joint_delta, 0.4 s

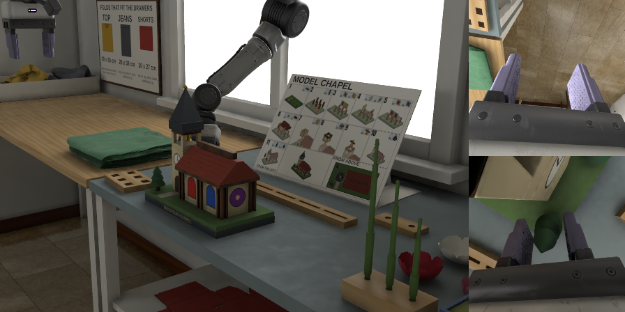R joints 26 27 -102 83 57 -36 -65, 159 -60 69, -30 39 -87, 78 62 1, 41. L joints -10 50 -22 138 40 -100 -133, 260 291 358, 0 0 -100, 2 100 0, 62. Torso joints 671. Base. Camera -982 709 459, 76 -59 -26, -61 -79 1

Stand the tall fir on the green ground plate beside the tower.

R512522504539494484512500
